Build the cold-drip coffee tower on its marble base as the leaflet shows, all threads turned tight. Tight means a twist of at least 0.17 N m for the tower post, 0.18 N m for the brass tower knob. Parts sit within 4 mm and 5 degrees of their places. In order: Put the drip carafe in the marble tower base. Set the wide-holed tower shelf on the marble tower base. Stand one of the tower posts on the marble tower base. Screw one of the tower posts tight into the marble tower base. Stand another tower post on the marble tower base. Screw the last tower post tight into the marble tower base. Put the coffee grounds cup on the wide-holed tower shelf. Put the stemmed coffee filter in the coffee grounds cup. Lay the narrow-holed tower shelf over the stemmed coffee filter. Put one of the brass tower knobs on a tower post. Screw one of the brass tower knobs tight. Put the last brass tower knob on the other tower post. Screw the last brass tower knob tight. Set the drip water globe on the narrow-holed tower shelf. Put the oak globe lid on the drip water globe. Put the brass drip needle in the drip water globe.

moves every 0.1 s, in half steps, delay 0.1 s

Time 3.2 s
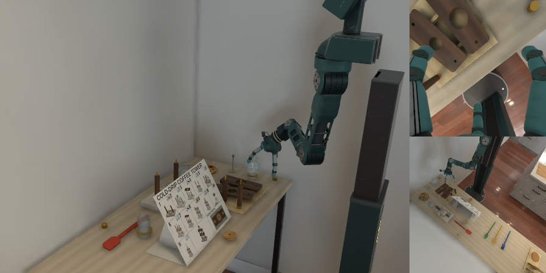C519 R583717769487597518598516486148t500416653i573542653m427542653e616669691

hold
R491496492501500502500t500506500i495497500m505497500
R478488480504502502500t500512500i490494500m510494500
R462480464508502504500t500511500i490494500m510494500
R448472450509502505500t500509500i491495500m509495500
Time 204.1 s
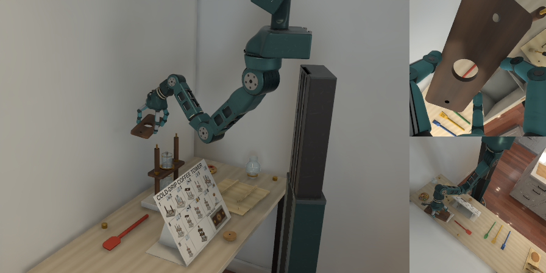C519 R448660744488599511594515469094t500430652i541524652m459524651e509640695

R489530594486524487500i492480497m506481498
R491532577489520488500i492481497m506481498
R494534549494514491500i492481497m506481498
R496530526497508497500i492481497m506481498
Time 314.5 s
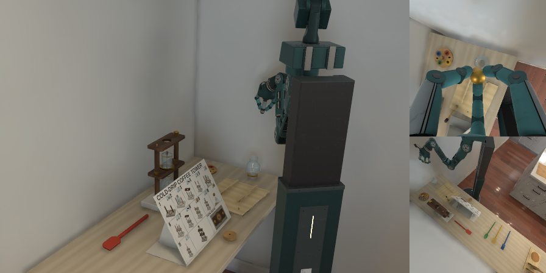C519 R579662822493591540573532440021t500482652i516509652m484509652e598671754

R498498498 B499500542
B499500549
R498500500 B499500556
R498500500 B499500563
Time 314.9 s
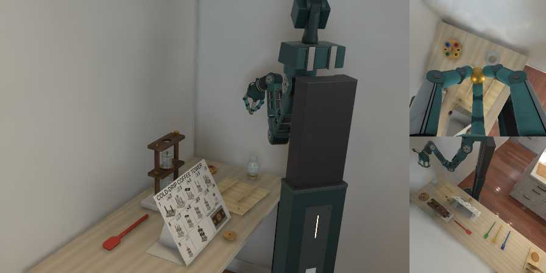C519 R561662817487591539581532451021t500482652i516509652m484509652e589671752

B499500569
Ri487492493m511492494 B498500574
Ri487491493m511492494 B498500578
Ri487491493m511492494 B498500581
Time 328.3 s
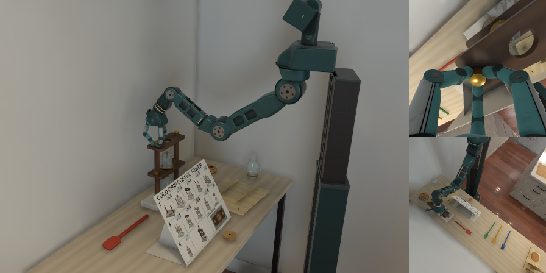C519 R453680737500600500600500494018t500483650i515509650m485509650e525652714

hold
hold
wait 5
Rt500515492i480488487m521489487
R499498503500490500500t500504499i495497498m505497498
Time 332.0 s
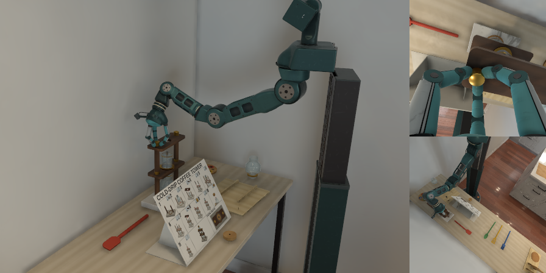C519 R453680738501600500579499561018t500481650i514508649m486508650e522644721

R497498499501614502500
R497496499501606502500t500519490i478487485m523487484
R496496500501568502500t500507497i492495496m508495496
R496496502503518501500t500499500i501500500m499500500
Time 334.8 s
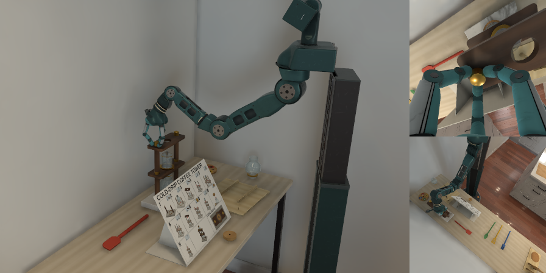C519 R453680738500600500597500525023t500480651i517510651m483510652e524650717

R501500502500388500500t500501499i499500499m501500499
R500500500500388500500i499499499
R498500501498396501500t500499502i503502502m501500501
R499498498498432501500t500502499i497498499m505497498
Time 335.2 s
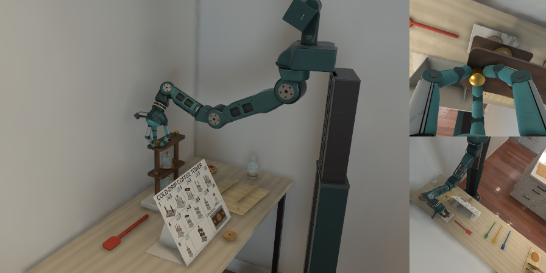C519 R453680738500600500551500586024t500479651i518510651m482510651e519637723

R500498500500482500500t500514494i482490491m519489490
R501500502502542499500t500524486i470483479m531482477
R498500501500586500500t500522487i472484479
R500498500500608500500t500517491i478487486m524486484
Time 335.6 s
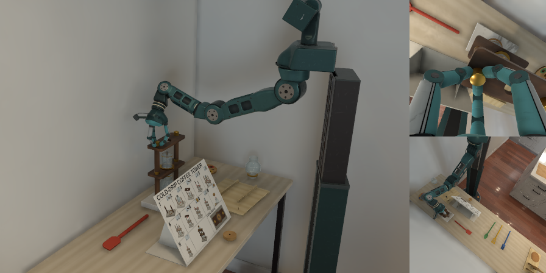C519 R453680738501600500566499575019t500483650i515509650m485509651e520641722

R500498500500614500500t500519490i475486483m526485481
R501498502501614502500t500522487i472484478m529483477
R501498502501606502500t500518490i476486484m525486483
R500498500501566502500t500506498i491495496m509495496
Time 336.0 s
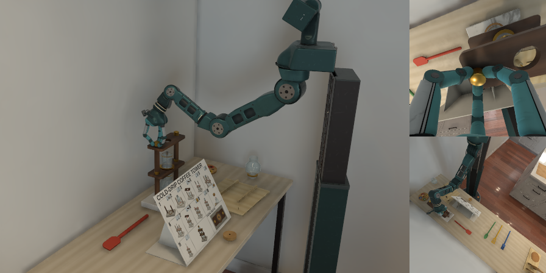C519 R453680738500600500600500506019t500483650i515509650m485509651e525651715

R501498502500518500500t500499500i501500500m499500500
R501498502500458500500t500499500
R501500502501414497500t500498500i501501500m499501500
R500500500500392500500i502501500m499501500
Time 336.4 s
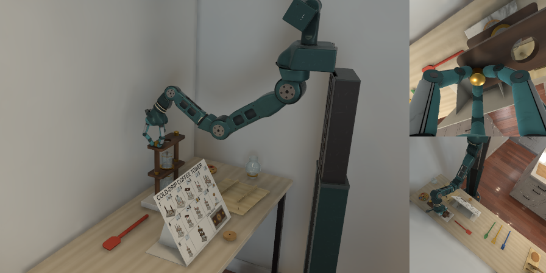C519 R453680738501600500597499524023t500480651i517510651m483510651e524650717

R500500500498388501500t500502499i499499499m502499499
R500500500498386501500i498499500
R500498500500394500500t500496502i501501502m500500501
R500498500498432501500t500501501i498499500m504498499
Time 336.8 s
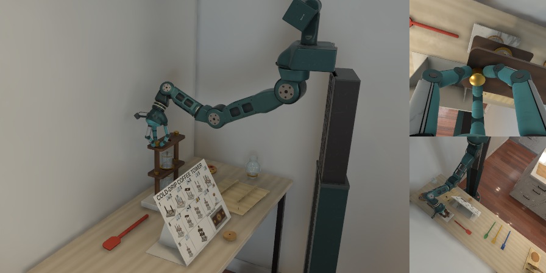C519 R453680738500600500551499586024t500479651i517510651m483510651e519637723

R500500500498482501500t500513495i483490491m518490490
R500500500500542500500t500526486i470483478m530482477
R500500500502586499500t500524486i471483478m530483477
R499498498500608500500t500517491i478488486m523487485
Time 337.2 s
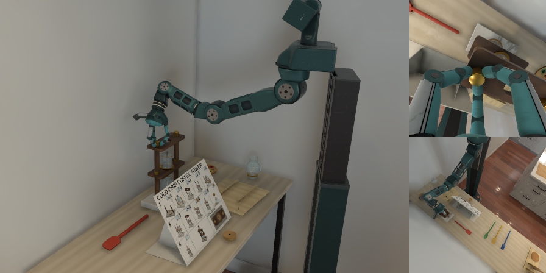C519 R453680738501600500566499575018t500482651i515508650m485508650e520641722

R499498498500612500500t500517491
R499498498501614502500t500520489i476486483m526485482
R499498498501606502500t500516492i480488487m521488486
R497498499501568502500t500506497i493496496m508495496
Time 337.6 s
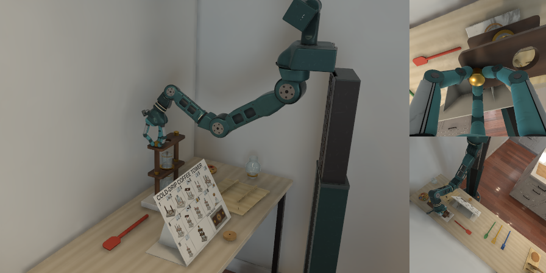C519 R453680738500600500600500506019t500482651i515509650m485509650e525651715

R497498499500518500500t500499500i501500500m499500500
R498498501502458499500t500498500
R500498500501414497500t500498500i501500500m499501500
R500500500499392498500t500498500i501501500m499501500
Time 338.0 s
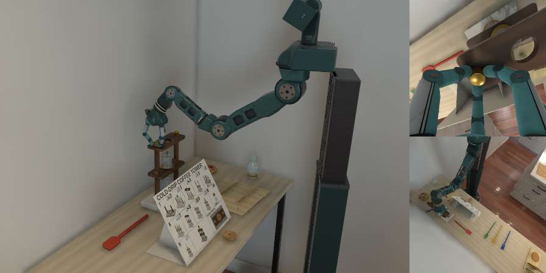C519 R453680738500600501597499524024t500479651i517510651m483510651e524650717

R501500502498386501500t500501500i499499500m501499500
R500500500498386501500t500502500m502499499
R500500500498394501500t500499501i501500501m500500501
R499498498498432501500t500502500i497498499m504498499
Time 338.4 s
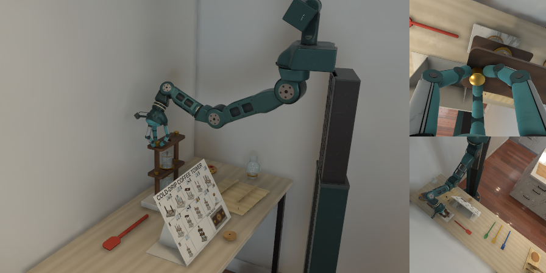C519 R453680738500600500551500586024t500479651i517510651m483510651e519637723

R500498500500482500500t500513494i483490490m518490490
R500500500500542500500t500524487i471483479m530483478
R500500500500586500500t500519490i475486483m526485482
R500498500500608500500t500515492i479488487m522488486
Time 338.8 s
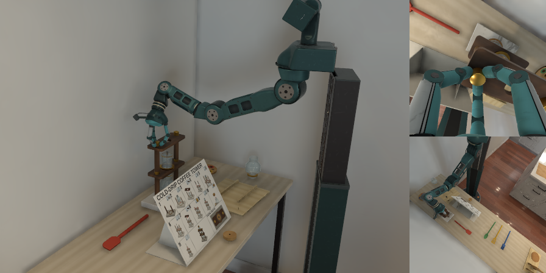C519 R453680738501600500566500575019t500482650i515509650m485509650e520641722

R498498501500612500500t500516491i477487485m522487485
R500498500500614500500t500518490i475485483m525486483
R501498502501606502500t500521488i472484479m528484479
R498498501501568502500t500522487i470483477m530483477
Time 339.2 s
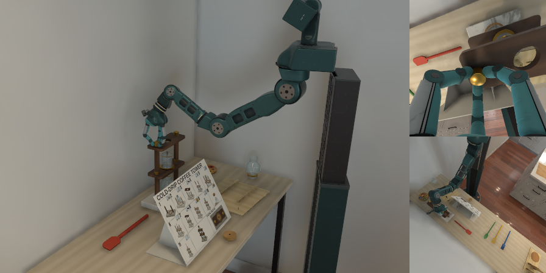C519 R453680738500600499600500507019t500482650i515509650m485509650e524651715

R500496500502528499500
hold
R499498503500500500500t500519489i472484480m527485480
Rt500513493i479488487m521489487
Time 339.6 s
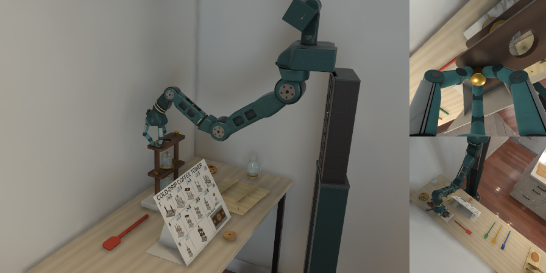C519 R453680737500600500600500494018t500483650i515509650m485509650e524652714

R501496502t500516492i475486484m524487484
Rt500519489i472484480m528485480
Rt500516491i477487484m523487484
R501498502500498500500t500506497i492495496m508495496
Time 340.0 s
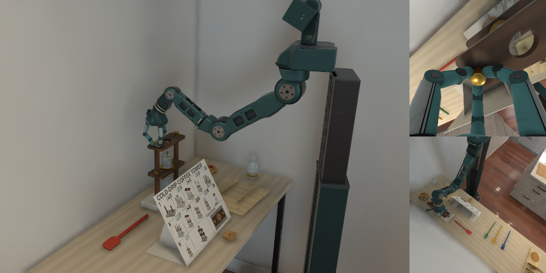C519 R453680737500600500600500494019t500482650i515509650m485509650e525652714

R501498502500490500500t500499500i501500500m499500500
R501498502500454500500t500499500
R501498502500414500500t500498500i501501500m499501500
R501500502500392500500t500498500i502501500m499501500
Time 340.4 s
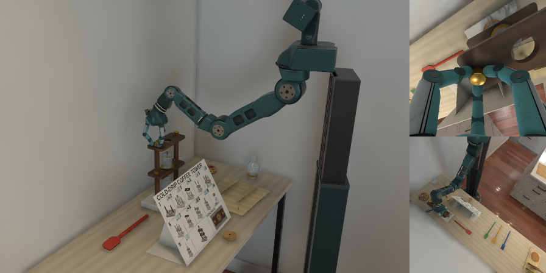C519 R453680738500600500597500524024t500480650i517510651m483510651e524650717

R500500500500386500500t500501499i499499499m502499499
R499500498498386501500t500503499
R500500500498396501500t500496502i501501502m500500501
R500500500498434501500t500500501i497499500m504498499
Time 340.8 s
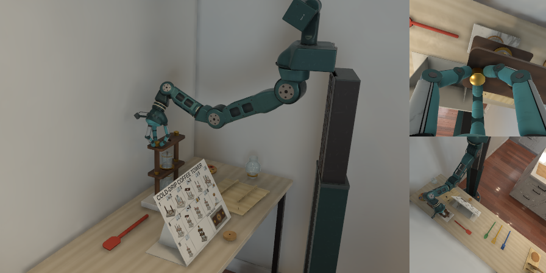C519 R453680738500600500551500586024t500479651i517510651m483510651e519637723

R500500500500482500500t500512495i483490491m518490490
R500500500500540500500t500525487i470483478m530482478
R500498500500586500500t500523487i470483478m530483478
R499498498500608500500t500517491i479488486m523487485
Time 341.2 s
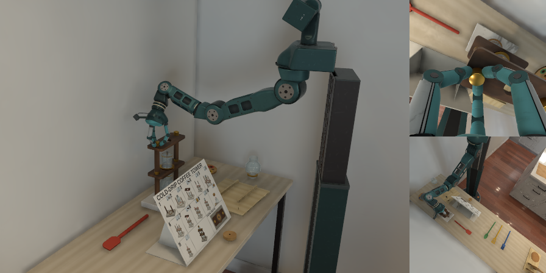C519 R453680738500600500566500575018t500481650i514508650m486508650e520641722

R499498498500612500500t500519490i476486484m525486483
R497498499500612500500t500522487i473485480m528484479
R497498499501606502500t500518490i478487485m523487484
R497496499503568501500t500506497i492495496m508495496
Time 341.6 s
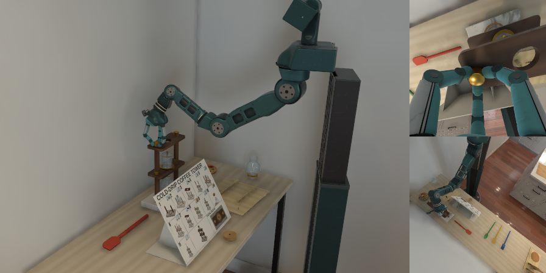C519 R453680738500600499600500507018t500481650i515508650m486508650e525651715

R497496499503520501500t500499500i501500500m499500500
R496498502500460500500t500499500
R498498501500414500500t500498500i501500499m499501499
R498500501500390500500t500498500i501500499m499501499
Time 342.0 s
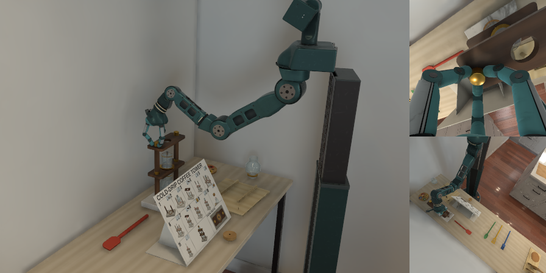C519 R453680738500600500597500524024t500479650i517510651m483510651e524650717

R500500500500386500500t500501500i498499499m502499499
R500500500499386498500t500502500m503498500
R500500500497394499500t500498502i504502502m497502502
R499498498498432501500t500496502i503502502m497502502
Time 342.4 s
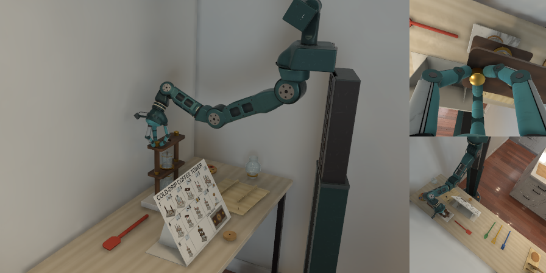C519 R453680738501600500551499586024t500479651i517510651m483510651e518637723

R500498500498482501500t500508497i489494495m511493494
R500500500500542500500t500521490i474485484m527484483
R501500502500586500500t500500501i501501501m498501501
R502498499500608500500t500505498i493496497m509495496
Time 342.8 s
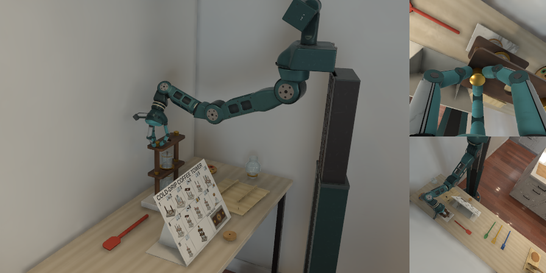C519 R453680738500600500566500575020t500481651i515509650m484509651e520641722

R502500499500612500500t500516492i480488488m522487486
R500500500500614500500t500526484i469482476m532481475
R500500500502606499500t500519490i477487484m524486484
R499498498503568501500t500505498i493496496m509495496
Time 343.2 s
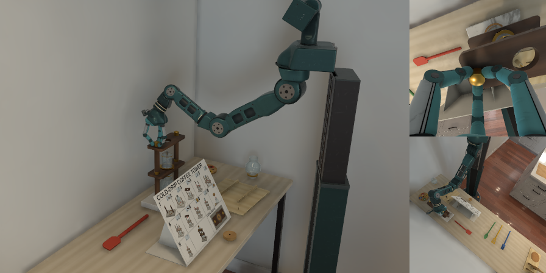C519 R453680738501600499600499506018t500482650i514508650m484509651e524651715

R499498498501518502500t500498501i502501501m499500500
R500498500500458500500t500497500i502501500m499501500
R500500500499414498500t500497500i502501500m498501500
R500500500500392500500t500497500i502501500m498501500
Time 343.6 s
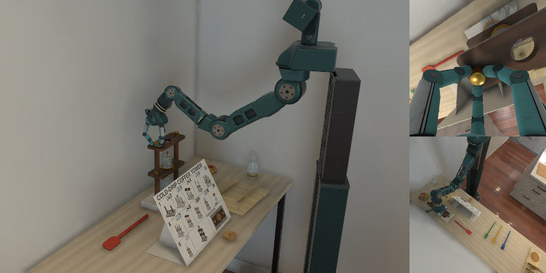C519 R453680738501600500597499524025t500479651i517510651m482510652e524650717

R500500500500386500500t500501500i499500500m501500500
R500500500500386500500i499500500
R500500500498394501500t500500501i500500501m500500501
R500498500498434501500t500497501i502501501
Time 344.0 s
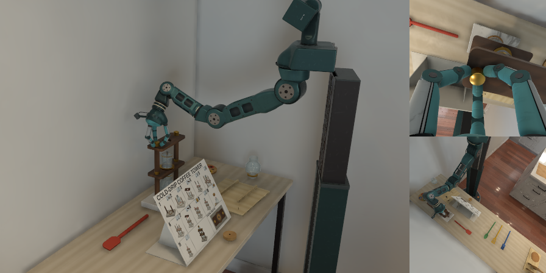C519 R453680738500600500551499586025t500479651i517510651m482510652e519637723

R498498501498482501500t500509496i488493494m513492493
R500500500500540500500t500521489i474485483m527484482
R500500500500586500500t500501502i503501502m499501501
R499498498500610500500t500506498i490495496m512493495
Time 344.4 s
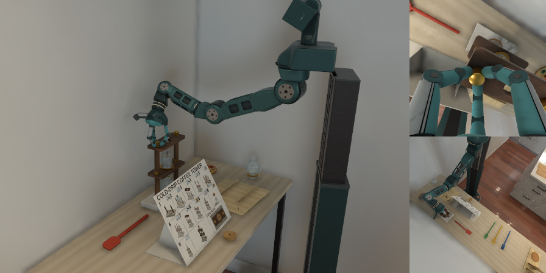C519 R453680738501600500566500575020t500481651i515509650m484509651e520641722

R499498498500614500500t500518491i477487485m525486484
R499500498500612500500t500523486i471483478m531482476
R497500499501606502500t500519489i476486483m526485482
R497498499503568501500t500516492i480488487m522487486
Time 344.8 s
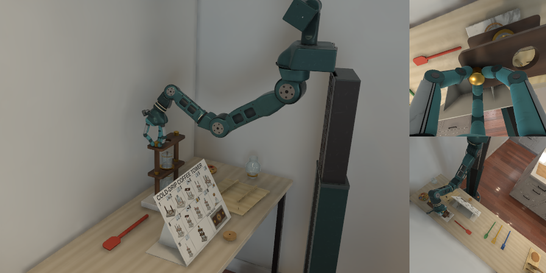C519 R453680738500600499600500506018t500482651i514508650m485509651e525651715

R497498499503528501500t500514493i481489488m521488487
Rm520488487
Ri482490489
R500500500500500500500t500514493m519489488
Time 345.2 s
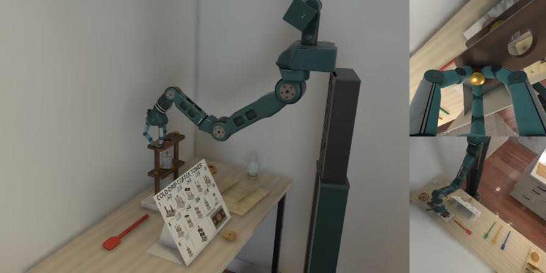C519 R453680738500600500600500494019t500481651i514508651m485509651e525652714

hold
hold
hold
R498500501500498500500t500512494i485491491m517490490
R496498502500490500500t500505498i493496497m507496497
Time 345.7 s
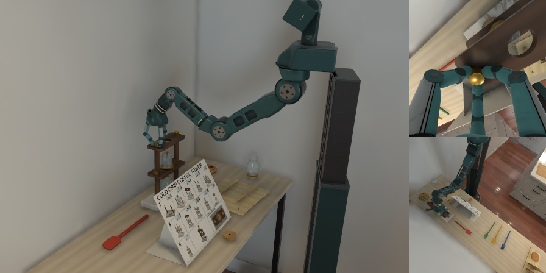C519 R453680738500600500600500494019t500481651i514508651m485509651e525652714

R496498502502452499500t500499500i501500500m499500500
R498500501502414499500t500499500
R498500501500390500500t500498500i501501500m499501500
R498500501497386499500t500501499i499499499m501500499
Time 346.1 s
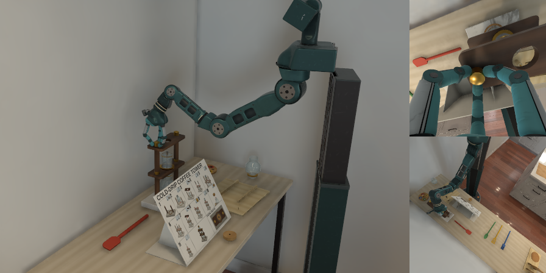C519 R453680738500600501590499543023t500479651i517510651m483510652e523648719

R497500499497386499500t500500499i499500499m500500499
R500498500498396501500t500497501i502501501m499501500
R500498500499434503500t500507498i489494495m513493494
R499498498501482502500t500519491i475486484m526485484
